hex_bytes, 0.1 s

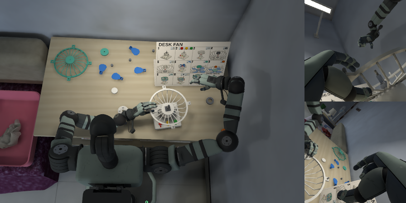R 282 1230 569, -36 92 13, -86 -38 34, 35, tips 12 7 105, 13 72 105, 5 37 63, -9 33 56. L 82 1422 520, 95 19 24, -15 97 -19, 46, tips 12 -10 104, 20 -69 105, 5 -69 105, -8 -34 55. Base. Camera 1580, 5 93 37, 100 -5 0

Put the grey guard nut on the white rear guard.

8008008008008008008758007DF80080C82A8047FA80684C8008008008008008008008008006C5800800800800800800800800800800800800800800800
